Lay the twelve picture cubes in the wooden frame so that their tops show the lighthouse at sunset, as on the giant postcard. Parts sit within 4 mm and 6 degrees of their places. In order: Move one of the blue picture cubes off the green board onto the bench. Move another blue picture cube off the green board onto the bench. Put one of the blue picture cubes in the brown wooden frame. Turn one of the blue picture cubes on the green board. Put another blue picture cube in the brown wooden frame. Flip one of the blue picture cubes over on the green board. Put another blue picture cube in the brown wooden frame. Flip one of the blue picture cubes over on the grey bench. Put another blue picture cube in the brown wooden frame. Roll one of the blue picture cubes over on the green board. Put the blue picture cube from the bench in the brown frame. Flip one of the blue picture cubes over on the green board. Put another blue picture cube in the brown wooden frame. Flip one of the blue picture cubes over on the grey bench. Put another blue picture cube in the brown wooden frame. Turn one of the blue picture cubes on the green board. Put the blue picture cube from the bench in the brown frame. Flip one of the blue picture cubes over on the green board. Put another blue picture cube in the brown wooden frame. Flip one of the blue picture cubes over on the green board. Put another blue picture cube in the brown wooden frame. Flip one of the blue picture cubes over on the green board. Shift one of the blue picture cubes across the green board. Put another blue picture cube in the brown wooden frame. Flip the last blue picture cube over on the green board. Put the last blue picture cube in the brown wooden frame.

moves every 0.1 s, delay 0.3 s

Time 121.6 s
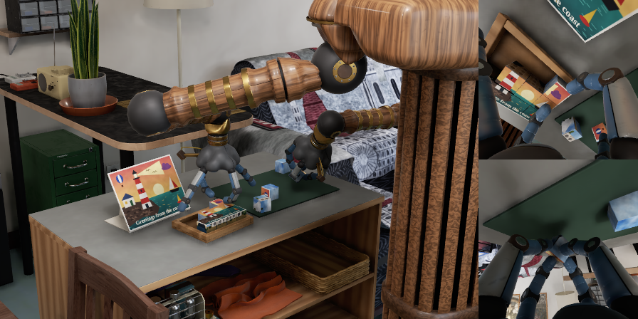C519 R545694788475575562418449528035t500473679i517500673m500527678r482500674e656637791 L480699736500600500430500572046t500533663i645500658m500467663r355500658e445605641

R501509499507478481500t500506497m500492497 L502497500
R501512500504487488500t500502499m500497499
R502512500501494495500t500499500i501500500m500501500r499500500 L502497500
R502508500t500498500i502500500r498500500 L502497500
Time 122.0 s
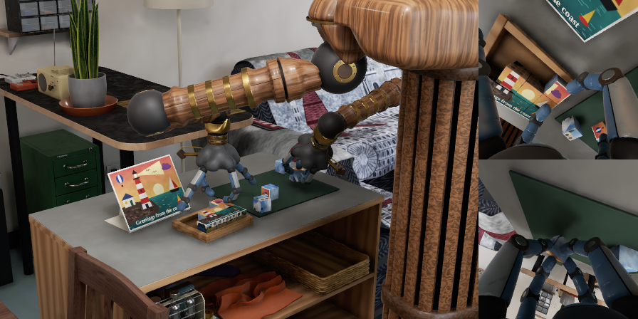C519 R545695788474574562404488474035t500473679i517500673m500527678r482500674e646615801 L480698736500600501430500572046t500533663i646500658m500467663r354500658e445605640

R502502499500500500500t500498500i503500500m500502499r497500500
Rt500498499i503500500m500502499r497500500 L501498499
Rt500495500i508500502m500506500r493500502 L501497499
Rt500495500i511500503r490500503
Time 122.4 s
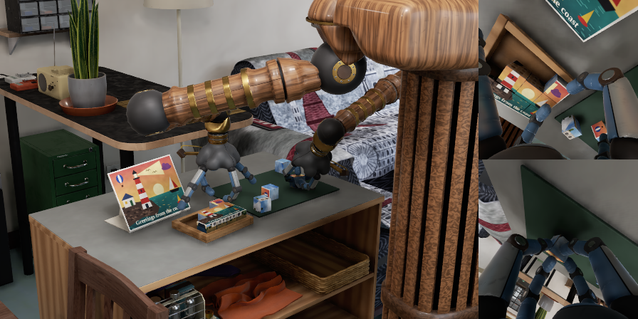C519 R545700788475574562408500462038t500471679i518500673m500529679r481500674e643612802 L480698737500600501430500572046t500533663i646500658m500467663r354500658e444604640

R501498500i511500504r489500504 L503496501501500501500
R501492500i509500503r491500503 L510488506506501502500
R501484500i506500502 L517479511512502503500
R502475500499501501500r497500501e503485505 L525476517518504503500
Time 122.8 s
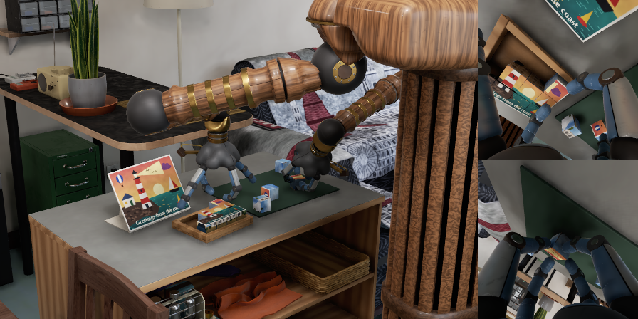C519 R545700788475574562408501462047t500466679i525500675m500533678r475500675e642612802 L480697736500600501430500572046t500533663i646500658m500467663r354500658e444604640

R502470503497503503500i502500501 L531476522523505502500
R503476513491508510500 L534476525526506499500
R505486524484515517500 L534477525526507497500
R506493532477520523500 L532479523524506495500
